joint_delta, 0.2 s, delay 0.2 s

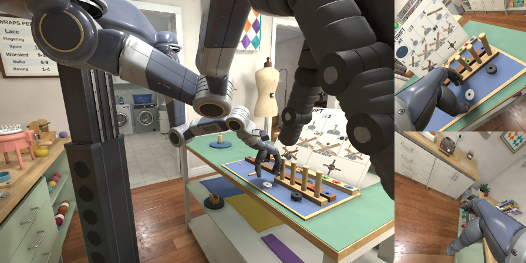R joints -26 69 57 104 -73 -89 1, 467 -395 332, 2 1 -100, 41 -91 0, 96, tips 15 -12 123, 21 106 124, 4 106 125, -13 107 122, -28 104 102. L joints 19 10 -44 97 -25 -85 58, 471 158 68, 0 0 -100, -82 -57 0, 52, tips 15 -13 124, 23 -80 125, 6 -81 125, -10 -40 66, -22 -39 59. Torso joints 678. Base. Camera 409 -523 375, -27 94 -22, 96 27 -4

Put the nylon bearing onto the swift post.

R500500500499500500501500 L501495501489496515505499t500500500i500500500m500500500l500500500 B500500500
